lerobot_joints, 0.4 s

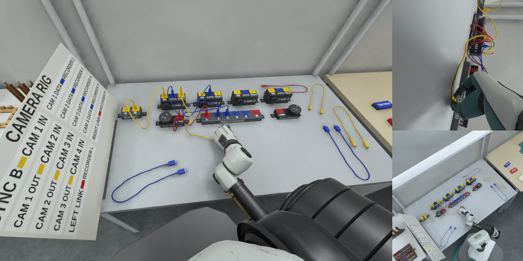R joints -19 16 116 -28 -43 -17, 391 -388 795, 31 -75 -59, 92 38 0, 0, tips 15 36 124, 17 57 126, 7 45 63, -10 43 56, -22 42 51. Torso joints 311. Base. Head -29 50. Camera 86 -41 1403, 52 -31 -80, -48 -88 3
{"j1.pos": -18.9, "j2.pos": 15.8, "j3.pos": 116.3, "j4.pos": -27.9, "j5.pos": -43.4, "j6.pos": -16.9, "grip.pos": 0, "thumb_x.pos": 15.2, "thumb_y.pos": 36.4, "thumb_z.pos": 124.0, "index_x.pos": 17.0, "index_y.pos": 56.6, "index_z.pos": 125.6, "middle_x.pos": 6.7, "middle_y.pos": 44.7, "middle_z.pos": 63.3, "ring_x.pos": -10.4, "ring_y.pos": 42.9, "ring_z.pos": 56.4, "little_x.pos": -22.0, "little_y.pos": 41.9, "little_z.pos": 51.2, "t1.pos": 311.1, "forward.pos": 0.0, "left.pos": 0.0, "turn_left.pos": 0.0, "pan.pos": -28.6, "tilt.pos": 49.7}

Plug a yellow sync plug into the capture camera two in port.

{"j1.pos": -18.7, "j2.pos": 17.2, "j3.pos": 120.5, "j4.pos": -25.2, "j5.pos": -47.5, "j6.pos": -18.9, "grip.pos": 0, "thumb_x.pos": 16.4, "thumb_y.pos": 42.3, "thumb_z.pos": 122.1, "index_x.pos": 17.1, "index_y.pos": 50.6, "index_z.pos": 123.6, "middle_x.pos": 6.6, "middle_y.pos": 44.6, "middle_z.pos": 63.9, "ring_x.pos": -10.5, "ring_y.pos": 43.0, "ring_z.pos": 57.2, "little_x.pos": -21.1, "little_y.pos": 41.1, "little_z.pos": 52.1, "t1.pos": 311.1, "forward.pos": 0.0, "left.pos": -0.1, "turn_left.pos": 0.0, "pan.pos": -28.6, "tilt.pos": 49.7}
